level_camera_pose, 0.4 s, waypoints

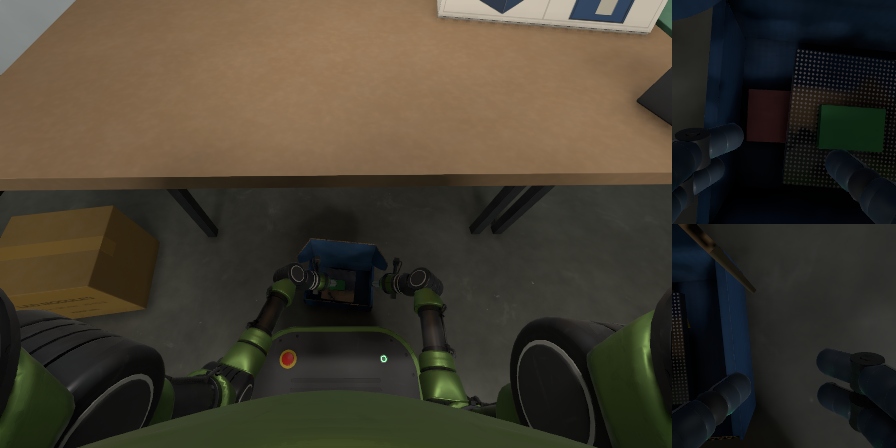R 186 962 296, 3 97 24, 99 -1 -10, 40, tips 0 -29 145, 12 28 146, -12 28 146. L -59 998 320, 4 96 27, 99 -1 -11, 56, tips 0 34 146, 12 -33 147, -12 -44 147. Base. Head 0 60. Camera 1111, 0 87 50, 100 0 0
R547741324503597524599499490040t500500500i500500500m500500500 L485750330504596527599499489056t500500500i500500500m500500500 B500500500 E500500

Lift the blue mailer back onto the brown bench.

R534750323503597524599500489039 L472750330504596529599500489044t500494500i500504500m500509500
